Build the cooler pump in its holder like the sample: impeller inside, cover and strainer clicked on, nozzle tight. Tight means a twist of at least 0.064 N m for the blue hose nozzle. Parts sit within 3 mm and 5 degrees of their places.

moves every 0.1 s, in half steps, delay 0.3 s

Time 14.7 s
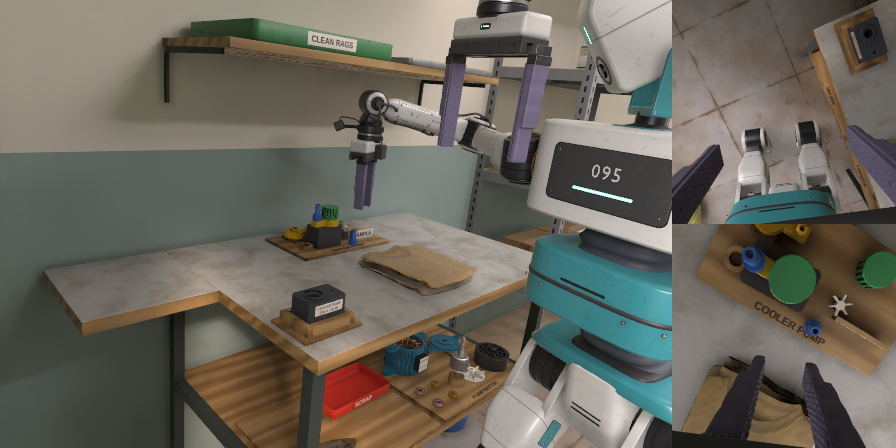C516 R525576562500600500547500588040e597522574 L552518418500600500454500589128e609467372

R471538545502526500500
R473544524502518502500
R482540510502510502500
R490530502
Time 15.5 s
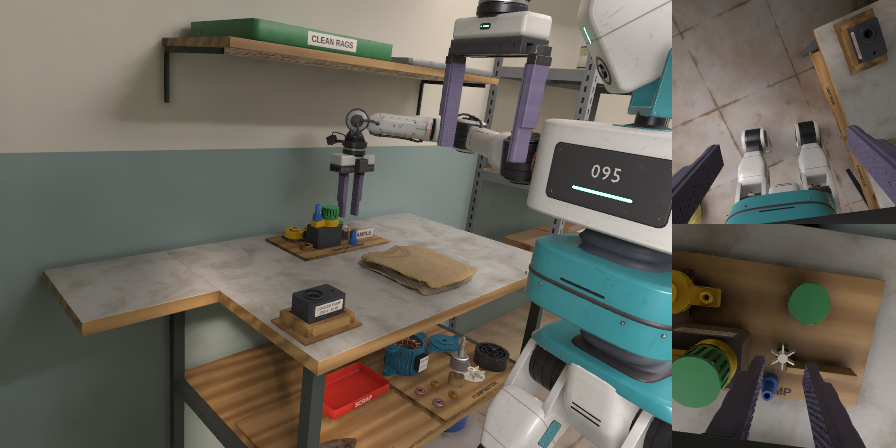C516 R517589582500600500575500566040e591523574 L552518418500600500454500589128e609467372

hold
R498512500500492500500
R498524500500486500500
R498530498500486500500
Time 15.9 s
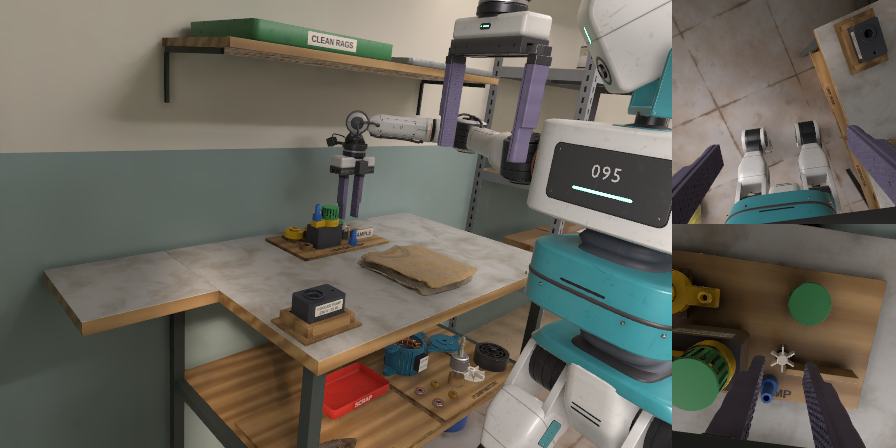C516 R517590582500600500575500567040e592523574 L552518418500600500454500589128e609467372

R498530500500488500500
R500526500
R500518500
R500510500
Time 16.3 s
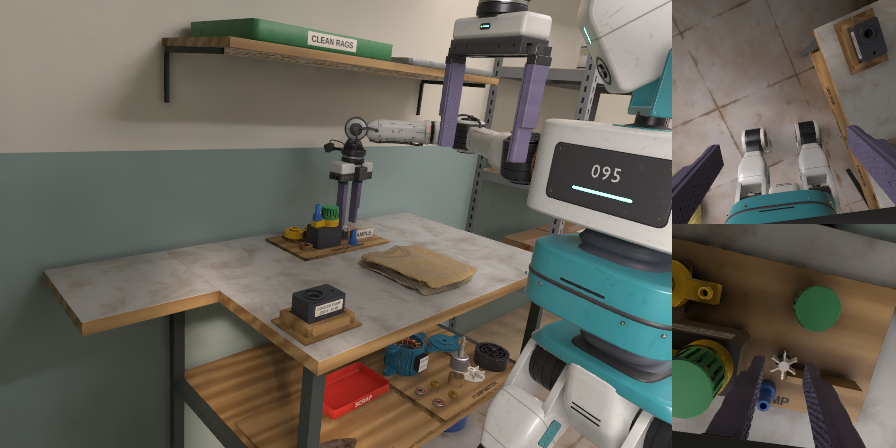C516 R517595582500600500568500573040e591523574 L552518418500600500454500589128e609467372

hold
hold
hold
R500500500500500500460
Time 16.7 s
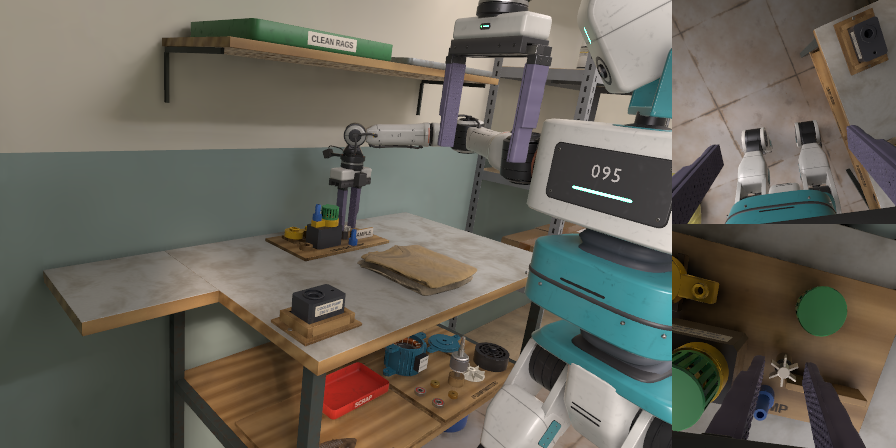C516 R517598583500600500567500574040e591523574 L552518418500600500454500589128e609467372

hold
hold
hold
hold
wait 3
